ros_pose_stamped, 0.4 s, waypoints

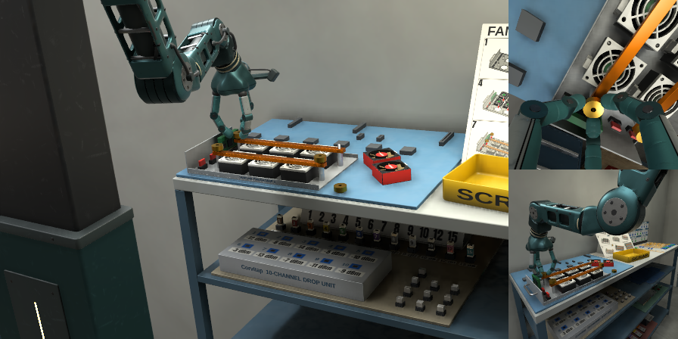R 544 132 951, 0 0 -100, -100 -5 0, 23, tips 0 -20 152, 17 10 153, -18 10 153. Base. Camera -742 -813 1444, 76 54 -35, 54 -83 -11
pose: {position: {x: 0.5442, y: 0.1316, z: 0.9514}, orientation: {x: 0.724, y: -0.689, z: -0.001, w: 0.001}}
gripper: {position: 0.0234}
thumb: {thumb_x: 0.0000, thumb_y: -0.0198, thumb_z: 0.1523}
index: {index_x: 0.0169, index_y: 0.0098, index_z: 0.1528}
middle: {middle_x: -0.0179, middle_y: 0.0103, middle_z: 0.1527}
base: {forward: 0.0000, left: 0.0000, turn_left: 0.000}

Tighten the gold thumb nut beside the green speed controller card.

pose: {position: {x: 0.5441, y: 0.1316, z: 0.9508}, orientation: {x: 0.553, y: -0.833, z: -0.005, w: 0.002}}
gripper: {position: 0.0056}
thumb: {thumb_x: 0.0000, thumb_y: -0.0111, thumb_z: 0.1489}
index: {index_x: 0.0043, index_y: 0.0024, index_z: 0.1466}
middle: {middle_x: -0.0055, middle_y: 0.0031, middle_z: 0.1472}
base: {forward: -0.0001, left: 0.0000, turn_left: 0.000}
